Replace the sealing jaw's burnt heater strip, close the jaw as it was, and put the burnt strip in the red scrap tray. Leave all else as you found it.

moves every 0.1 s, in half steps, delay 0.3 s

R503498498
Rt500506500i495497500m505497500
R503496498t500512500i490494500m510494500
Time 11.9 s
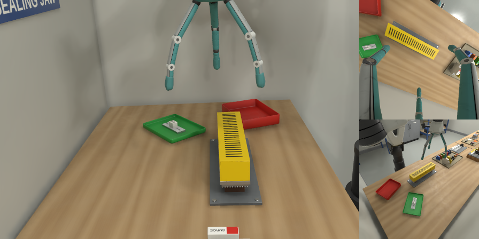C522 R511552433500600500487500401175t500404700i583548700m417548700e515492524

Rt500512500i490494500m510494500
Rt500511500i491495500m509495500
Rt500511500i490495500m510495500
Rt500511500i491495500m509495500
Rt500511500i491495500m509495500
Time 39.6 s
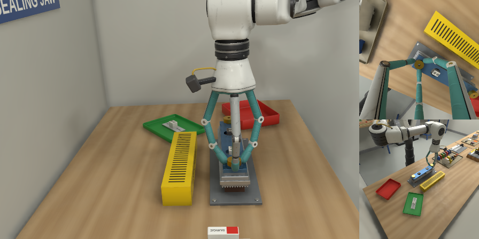C522 R517591417500600500506500600026t500481700i517510700m483510700e570521492

R502498499501452502500i487493496e500490503
R502498499500404500500m512492496
R502498499502366499500
R502498499500350500500i490490496m514496496e498478504
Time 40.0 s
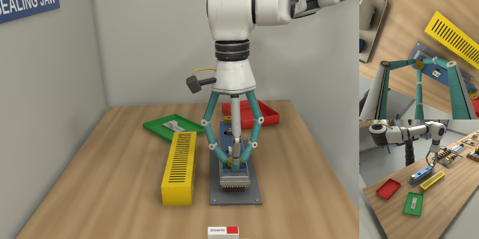C522 R517591417500600500503500600023t500483699i516509699m485509699e570521492

R503498498500346500500
R502498499500346500500i491488496m515497496
R502498499500346500500
R500498497500346500500e500484503
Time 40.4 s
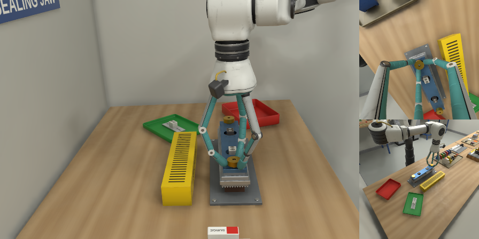C522 R517591417500600500436500577022t500483699i515511699m484508699e569518492

R500498497500344500500
R502498496500344500500
R502498496500344500500e500484503
R502496496500346500500
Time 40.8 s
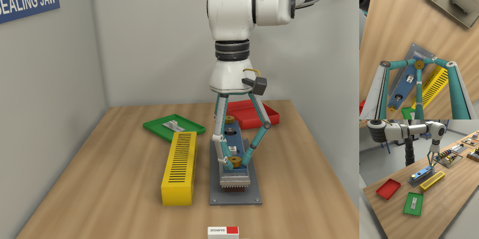C522 R517591417500600500400500499022t500483699i516509699m485509699e569515493

R502498496500346500500
R502498496500346500500
R502498496500344500500e500486503
R503498498500344500500
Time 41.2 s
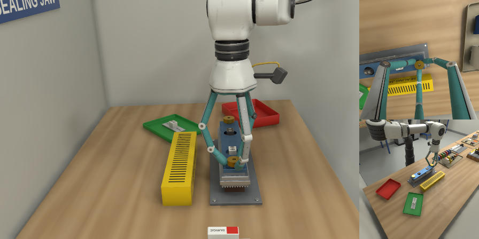C522 R517591417500600500438500421022t500483699i516509699m485509699e568513493

R505498496500344500500
R505498496500346500500e500484503
R503498498501346502500
R503498498501346502500
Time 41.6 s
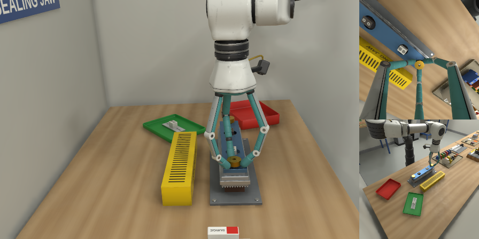C522 R517591417500600500522500403022t500483699i516509699m485509699e568510493

R503498498500344500500
R504498499500344500500e501488502
R504498499500344500500
R504498499501346502500i488490495
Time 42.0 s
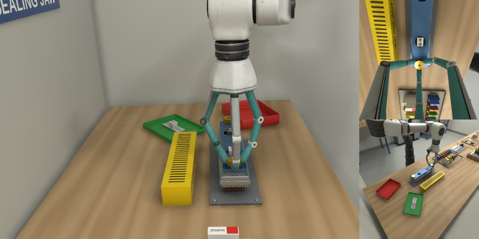C522 R517591417500600500590500456022t500483699i516509699m485509699e568508493

R504498499501346502500
R502498499500354500500e500490500
R502498499500394500500
hold
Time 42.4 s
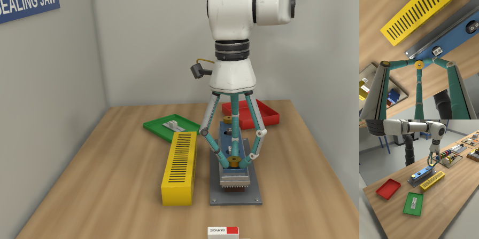C522 R517591417500600500591500542022t500483699i516509699m485509699e567506493

hold
hold
hold
hold
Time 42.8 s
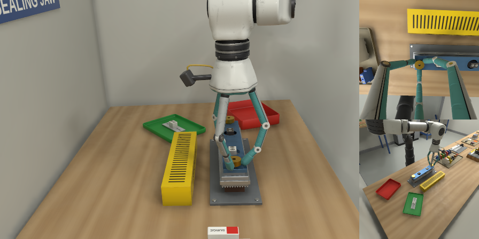C522 R517591417500600500554500584022t500483699i516509699m486509699e567505493

R502498499500508500500t500505499i494495498m506497498
R502498499500524500500t500501500i500500501m500500501
R502498499500566500500t500499500i501500500m499501500
R502498499502606499500t500499500i501501500m499501500e501508502
R502498499502636499500t500498499i501501499m498501499
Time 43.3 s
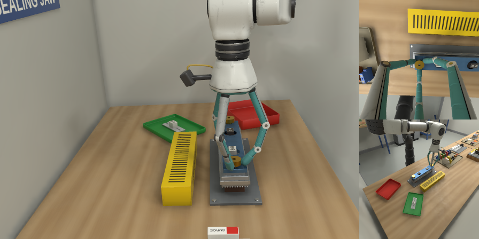C522 R517591417500600499555500583023t500482699i517509699m485509699e567505493

R502498499500648500500t500498500i502502500m498501500e501506502
R503498498501652502500t500497500m497501500
R503498498501652502500t500498500
R502498496500652500500t500498500
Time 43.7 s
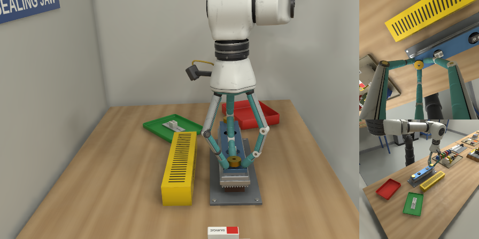C522 R517591417500600500592500539028t500480699i518510699m483511699e567506493

R500498497500652500500m499500500e503514500
R500498497500652500500i501501500m499500500
R500498497500652500500
R502498496500652500500e501508502
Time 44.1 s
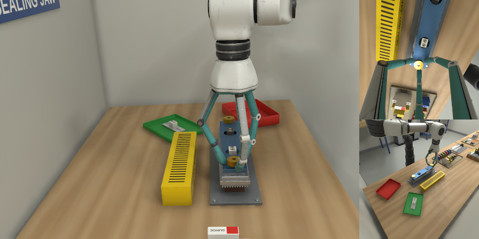C522 R518591417500600500589500454032t500477699i520511699m481512699e568508493

R502498499500652500500m499500500
R502496499500652500500
R502496499500654500500i498500500
R500498497500654500500
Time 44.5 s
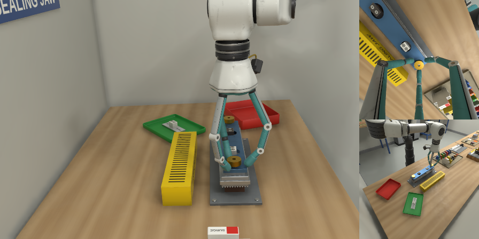C522 R517591417500600500522500402034t500477699i522512699m480512699e568510493

R502500496500652500500e503512500
R502498496500652500500
R502498499500652500500
R502498499500652500500
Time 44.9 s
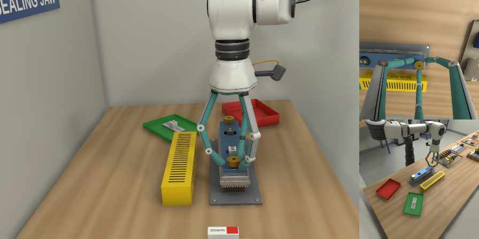C522 R517591417500600500438500421034t500477699i521512699m479512699e568512493

R502498499500652500500e506516501
R502496499500652500500
R503498498500652500500
R503500498500652500500e506518501
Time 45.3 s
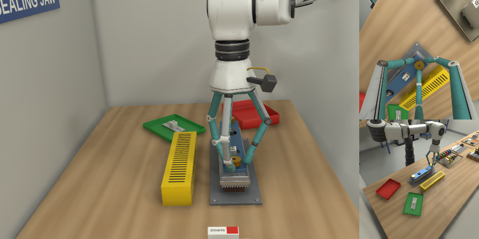C522 R517591417500600500400500497034t500477699i521512699m479512699e569514493

R500498497500652500500t500503500i498499500m502499500
R500498497500652500500t500505500i496498500m504498500
R500498497500646500500i496498500e503512500
R503498498501604502500t500505500i496498500m504498500
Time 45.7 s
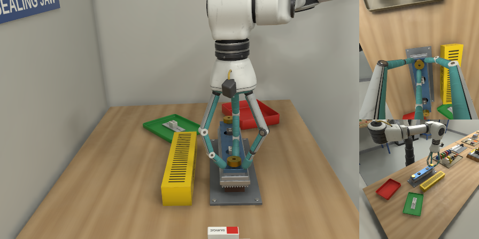C522 R517591417500600500433500574034t500477699i521512699m479512699e569517492

R503498498501558502500t500499500i496498500m504498500
Rt500499500i499500500m504498500
R502498499t500504499i495498499m503497499
Rt500510498i490495497m508495497
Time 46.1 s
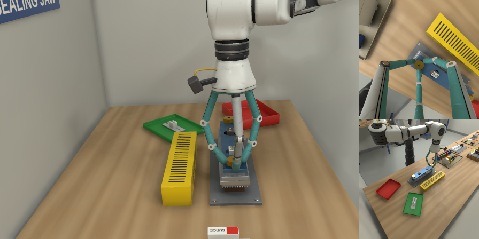C522 R517591417500600500502500600025t500482700i517509700m484510699e569519492

Rt500513496i485492494m513492494
R502498499500472500500t500508497i490495496m509494496
R502498499500426500500
R502496499502382499500
R503496498502356499500t500508498m510496497
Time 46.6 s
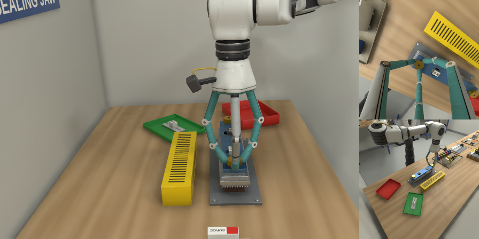C522 R517591417500600500507500600022t500482699i516508700m485509699e569519492

R503496498500348500500e498478504
R503496498500346500500
R502496499500346500500
R502498499500344500500
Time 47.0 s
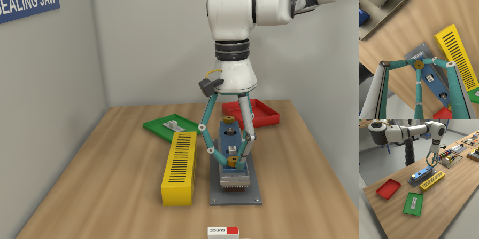C522 R517591417500600500454500589022t500482699i515509699m484508699e569518492

R502498499500344500500e500484503
R502496499500344500500
R502496499500346500500t500507498i491493497m511496497
R500496497500346500500
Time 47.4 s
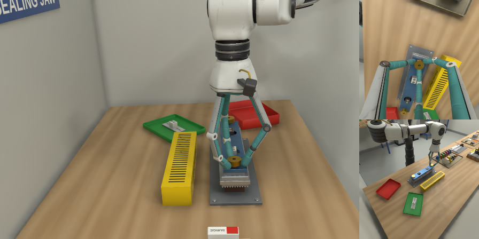C522 R517591417500600500402500521022t500483699i515510699m485509699e569515493

R502498496500346500500e498484501
R502498496500344500500
R502496496500344500500
R503496498500344500500
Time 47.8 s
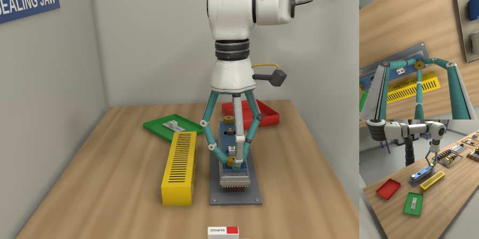C522 R517591417500600500416500446022t500483699i515510699m485509699e569513493

R503496498501346502500e500482503
R503498498501346502500
R503496498501346502500
R503498498500346500500
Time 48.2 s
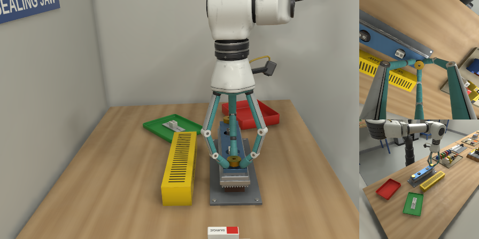C522 R517591417500600500500500400022t500483699i515509699m485509699e568511493

R503496498500344500500t500508498i491493497m512496496e500488500
R503496498500344500500t500509497i490492496m514496495
R503496498500344500500t500511497i489492496m515495495
R503498498500346500500i487492495m515495495
